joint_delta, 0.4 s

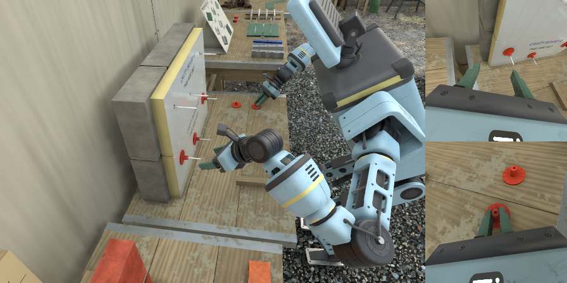R joints 75 97 -81 127 34 -10 -142, 422 -384 21, 63 36 -69, 50 -87 0, 16. L joints 74 72 -17 121 -102 67 14, 555 348 286, 72 -34 -61, -42 -91 1, 68. Torso joints 282. Base. Camera 436 932 862, 14 -75 -65, -99 -16 -4

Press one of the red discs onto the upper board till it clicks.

R368540702512752490303484 L501499499500499501500500
